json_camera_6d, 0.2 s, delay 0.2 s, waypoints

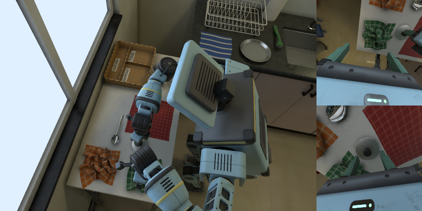R -90 173 1179, -8 49 87, 53 -72 45, 61. L -64 280 939, -7 50 87, 19 -85 50, 110. Base. Camera 1183, 7 -50 -87
{"right": {"position": [-0.090, 0.173, 1.179], "rotation": [-0.846, -0.495, 0.201, 0.528, -0.719, 0.451], "gripper": 0.061}, "left": {"position": [-0.064, 0.280, 0.939], "rotation": [-0.980, -0.199, 0.030, 0.187, -0.846, 0.500], "gripper": 0.110}, "base": [0.000, 0.000, 0.000]}

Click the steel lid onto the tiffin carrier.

{"right": {"position": [-0.095, 0.200, 1.215], "rotation": [-0.850, -0.487, 0.199, 0.521, -0.725, 0.451], "gripper": 0.061}, "left": {"position": [-0.064, 0.280, 0.940], "rotation": [-0.980, -0.199, 0.029, 0.187, -0.846, 0.500], "gripper": 0.110}, "base": [0.000, 0.000, 0.000]}
